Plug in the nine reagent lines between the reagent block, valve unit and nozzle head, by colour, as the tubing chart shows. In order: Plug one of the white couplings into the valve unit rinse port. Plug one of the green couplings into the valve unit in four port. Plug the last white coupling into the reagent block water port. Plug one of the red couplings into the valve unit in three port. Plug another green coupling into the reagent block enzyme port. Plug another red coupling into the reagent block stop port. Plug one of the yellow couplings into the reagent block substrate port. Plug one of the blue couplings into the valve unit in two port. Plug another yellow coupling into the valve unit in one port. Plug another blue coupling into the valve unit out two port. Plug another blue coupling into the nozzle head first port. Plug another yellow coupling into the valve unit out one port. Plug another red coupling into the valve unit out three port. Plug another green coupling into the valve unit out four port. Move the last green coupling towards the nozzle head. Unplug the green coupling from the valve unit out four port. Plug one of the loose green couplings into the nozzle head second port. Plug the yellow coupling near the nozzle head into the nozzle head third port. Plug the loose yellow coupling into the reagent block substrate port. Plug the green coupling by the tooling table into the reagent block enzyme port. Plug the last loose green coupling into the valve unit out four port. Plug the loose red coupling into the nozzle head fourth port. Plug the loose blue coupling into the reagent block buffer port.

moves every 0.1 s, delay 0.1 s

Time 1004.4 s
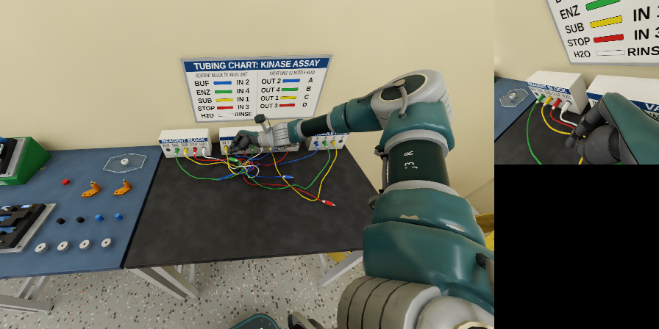C546 R485618384425560472468504595000t508549620i519541622m506544573r490540564l479539558e574541325 E476546

Rt502461506i499546506m500500501r500500501
Rt503455502i498551499m500500502l500500501
Rt505461498r500500502
Rt504474496i498519496l500500501
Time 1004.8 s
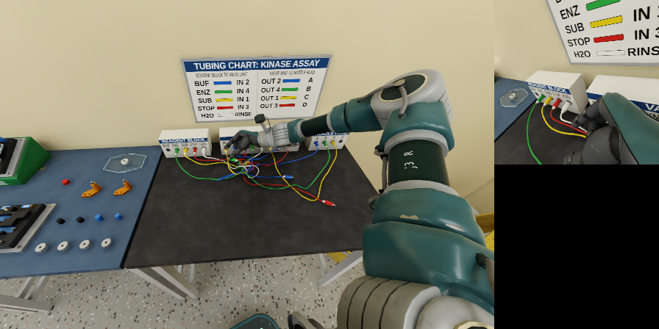C546 R485618384425560472468504595045t510506626i517590628m506544574r490540565l478539558e574541325 E476546

Rt503487497i499512497l501500501
hold
Rt501501500i500499500
R501500499502503497500t501508502i499492501
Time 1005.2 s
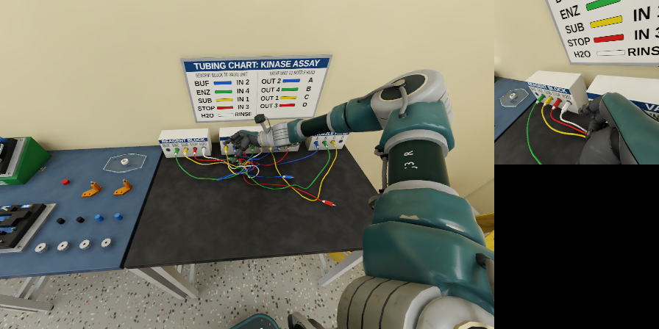C546 R485618384425560472468504595070t514488623i516603625m506544574r490540566l479539559e573541325 E476546

R502500499504507493500t501513501i499488500
R502499498505509491500t501513500
R502500498505509490500t500511495
R502501498504509490500t500510489i500495490
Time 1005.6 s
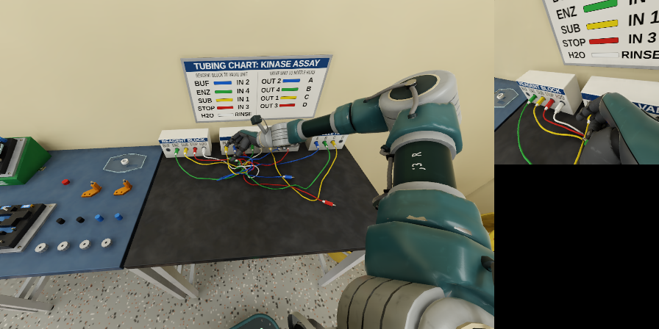C546 R486618384429568483478501597049t515502624i515589626m506544574r490540566l479539559e578541323 E476546

R502501499504510490500t500511484i500489483
R502500499504510489500t501510487i501490484e509514497
R503500498503510489500t501512492i501491491
R503500498503509490500t501510497i501490498e502510500
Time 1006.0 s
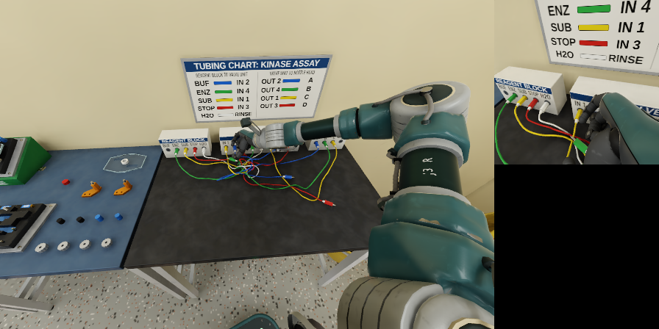C546 R488619385439579496492498600029t516516608i516577609m506544574r490540566l479539559e582546321 E476546

R501500499503509490500t501505499i501495500e499511502
R502501499502510489500t500501500i500495500
R502501498502510489500i501496500
R502500498502510489500
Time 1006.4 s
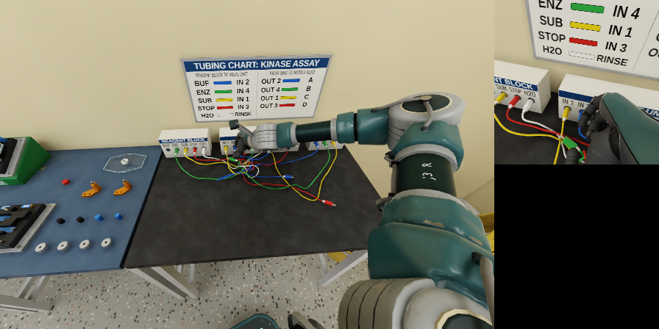C546 R490620385452587507506495600018t517523606i517569608m506544574r490540566l479539559e580548323 E476546

R502500499501510489500t500503500i500498500
R501499499500507493500t500501500
R500500499500503497500t501504499i501495498m500500499r500500499l500500499
Rt501502500i500499500m501500500r500501500l500500501
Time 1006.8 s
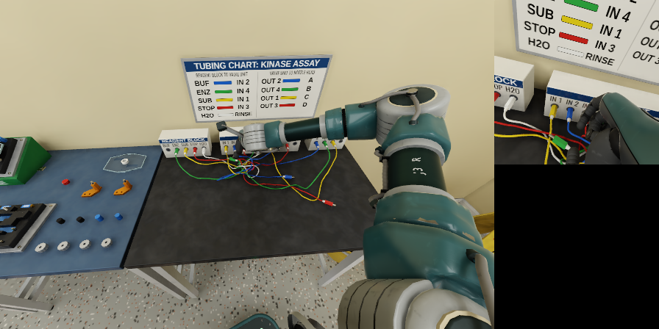C546 R491620385464592513517493598015t517525607i517567608m506544574r490540566l479539559e576546325 E476546

Rt500503499i500497499r500500499l500500499
Rt500501500i499502501m500500501r500500501l500500501
hold
hold
R497506501500503499500i500499500
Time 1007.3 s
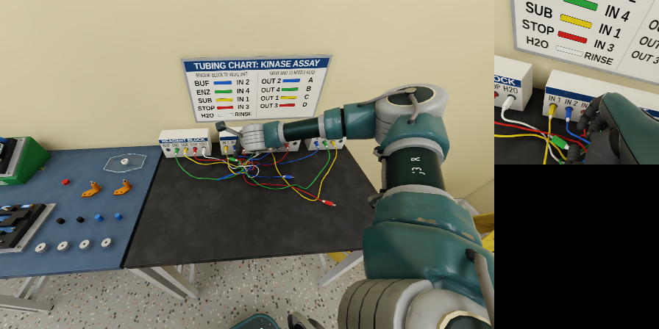C546 R491621385464593513517493598012t517528606i517566608m506544574r490540566l479539560e575546325 E476546

R495512504499505498500t500503500i500496499m500500499r500500498l500500499
R493515506499506498500t500501500i500499500m500499500r500500499l501500500
R494515506499506498500m500500501
R495515505499507498500m500500501r500500501
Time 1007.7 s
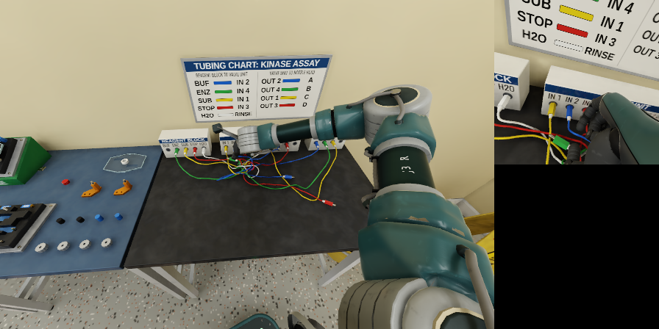C546 R490626388468594514524494597009t517529606i518564608m506543574r490540565l479539559e569549328 E476546

R495514504499507498500
R495513503499505498500
R497513501498504499500
R498513500498504499500
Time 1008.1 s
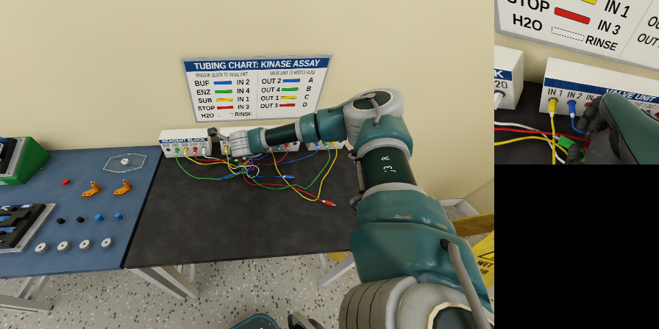C546 R488632390471595515531495595010t517529606i517565608m506543575r490540566l479539560e562552330 E476546

R498512499499503499500
R498511499500502500500
R499509499500501500500
R500508499
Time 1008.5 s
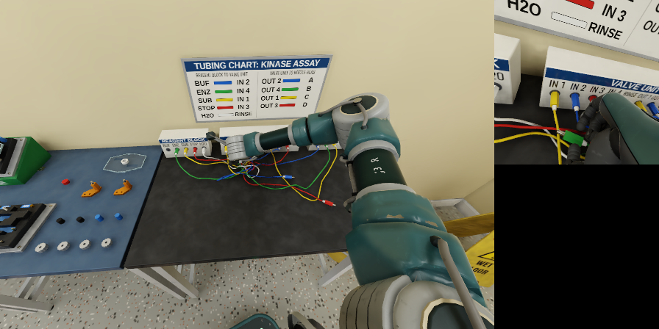C546 R488638390472595514536496593010t517529606i517565608m506543575r490540566l479539560e560554331 E476546

R500506498
R499503498
hold
hold
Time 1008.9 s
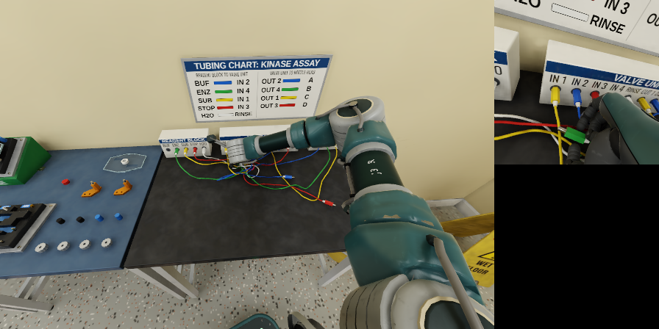C546 R488640390473595514535496594010t517529606i517565608m506543575r490540566l479539560e559555331 E476546

hold
Rt500505500i500495500
hold
Ri501495500
Ri501494499
